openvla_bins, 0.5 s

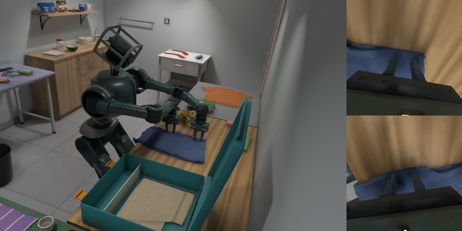R -20 102 1700, -5 86 51, 96 18 -20, 37. L 161 151 1637, -9 90 44, 92 24 -31, 34. Base. Camera 1646, 9 -89 -45

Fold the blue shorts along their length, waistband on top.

128 128 128 128 128 128 136 128 129 128 128 128 128 116 128 128 128
